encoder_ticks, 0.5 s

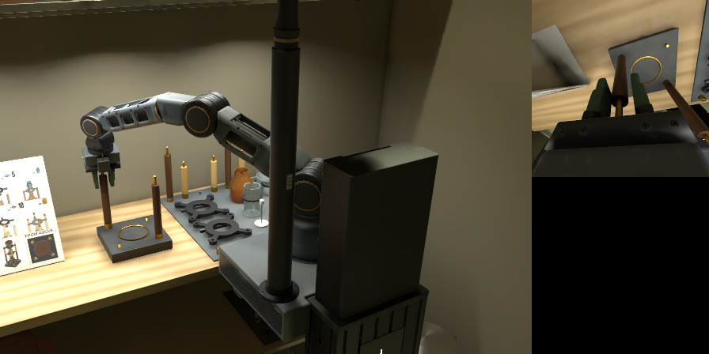R joints -36 57 51 -7 66 47, 580 360 189, 15 -2 -99, -15 -99 0, 32. Torso joints 588. Base. Camera -929 735 880, 78 -47 -41, -51 -86 2
1633,2693,2630,1974,2803,2585,32,588,0,0,2048

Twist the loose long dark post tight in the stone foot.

1654,2763,2487,2050,2943,2113,32,588,0,0,2048
